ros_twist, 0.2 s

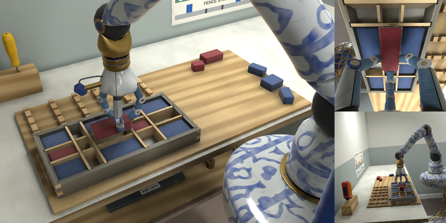R 436 268 890, -1 0 -100, 87 -50 0, 38, tips 0 -30 146, 25 14 146, -20 11 144. Base. Camera -208 515 1427, 69 -40 -60, -50 -87 0

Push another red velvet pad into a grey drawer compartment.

twist: {linear: {x: 0.007, y: 0.005, z: -0.022}, angular: {x: 0.04, y: -0.01, z: 0.09}}
gripper: {position: 0.023}
thumb: {thumb_x: 0.000, thumb_y: 0.000, thumb_z: 0.000}
index: {index_x: 0.000, index_y: 0.000, index_z: 0.000}
middle: {middle_x: 0.000, middle_y: 0.000, middle_z: 0.000}
cmd_vel: {linear: {x: 0.000, y: 0.000}, angular: {z: 0.00}}
